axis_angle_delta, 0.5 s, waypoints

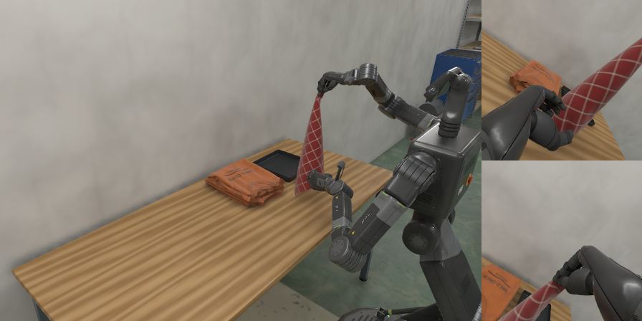R 544 -83 548, 53 0 -85, 85 1 53, 0, tips 13 50 123, 22 45 124, 4 55 128, -13 47 121, -28 49 109. L 443 8 214, 36 -90 -26, -93 -37 -1, 40, tips 15 -19 124, 21 -74 126, 4 -74 126, -13 -75 122, -28 -77 109. Base. Camera -282 1371 992, 60 -67 -43, -74 -67 2

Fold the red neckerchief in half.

right position: -0.1 -0.1 0.0; gripper: 0.1; thumb: 0.4 1.3 -0.5; index: -0.3 -0.8 -0.3; middle: 0.1 -1.1 -0.6; ring: 0.0 0.1 0.0; little: 0.0 0.0 0.0
left position: 0.0 0.0 0.0; rotation: 0.39 0.51 -0.77 0.5; gripper: 4.0; thumb: 0.0 0.0 0.0; index: 0.0 0.1 0.0; middle: 0.0 0.0 0.0; ring: 0.0 0.0 0.0; little: 0.0 0.0 0.0
base: 0.0 0.0 0.0
